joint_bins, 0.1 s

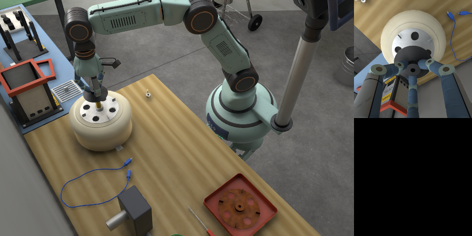R joints 22 18 67 4 84 -45, 494 -189 227, 0 0 -100, 92 39 0, 23, tips 0 -19 147, 17 10 146, -17 10 146. Torso joints 145. Base. Camera 720 540 955, -41 -49 -77, -80 60 4

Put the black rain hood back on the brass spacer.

128 128 129 128 127 128 15 128 128 128 128 128 128 128 128 128 128 128 128 128
